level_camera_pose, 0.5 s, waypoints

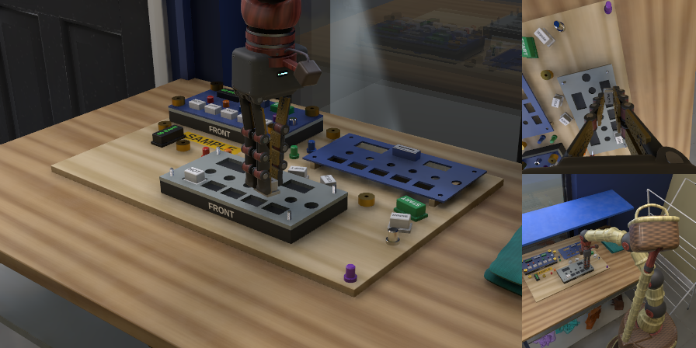R -9 495 1063, -5 100 -2, -79 -6 -61, 17. Base. Camera 589, -1 42 91, 100 3 0
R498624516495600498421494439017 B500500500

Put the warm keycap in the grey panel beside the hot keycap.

R479625534487599497434490426011
